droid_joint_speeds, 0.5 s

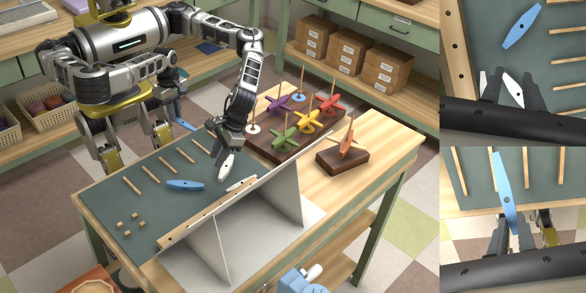R joints 102 5 -99 120 -90 80 106, 275 44 109, 12 2 -99, 16 -99 0, 15. L joints 89 20 -92 69 -71 77 -61, 514 29 103, -13 -35 -93, -96 30 2, 30. Torso joints 384. Base. Camera 1229 -530 964, -58 46 -67, 62 78 0

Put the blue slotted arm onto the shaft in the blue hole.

[0.00, 0.00, 0.00, 0.00, 0.00, 0.00, 0.00, 1.00, -0.07, -0.46, 0.06, -0.65, 0.07, 0.30, -0.84, 0.73, 0.000, 0.000, 0.000, 0.000]
